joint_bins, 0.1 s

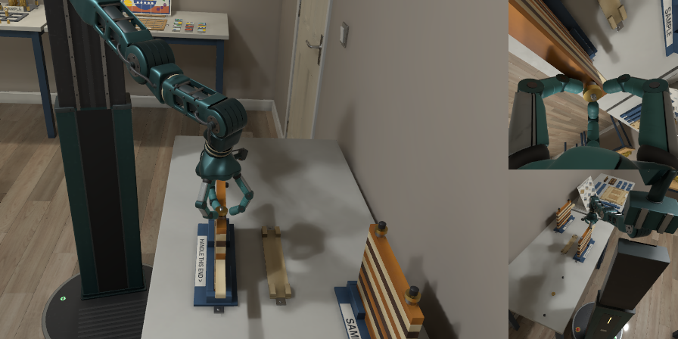R joints -29 60 28 9 -111 21, 576 273 226, 26 4 -97, 95 15 26, 33, tips 0 -25 136, 22 12 136, -21 12 136. Torso joints 836. Base. Camera 1446 61 864, -82 27 -50, 27 96 6

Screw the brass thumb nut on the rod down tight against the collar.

127 128 128 109 129 82 57 128 128 128 128 128 128 128 128 128 128 128 128 128
